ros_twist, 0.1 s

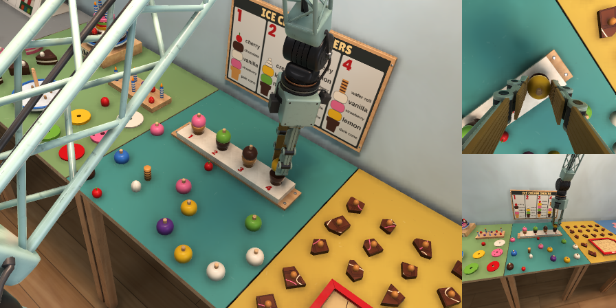R 830 96 107, -1 0 -100, -71 -71 0, 41. Camera 62 -288 883, 60 43 -67, 64 -76 9

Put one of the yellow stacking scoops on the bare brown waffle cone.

twist: {linear: {x: 0.000, y: 0.000, z: 0.000}, angular: {x: 0.00, y: 0.00, z: 0.00}}
gripper: {position: 0.032}
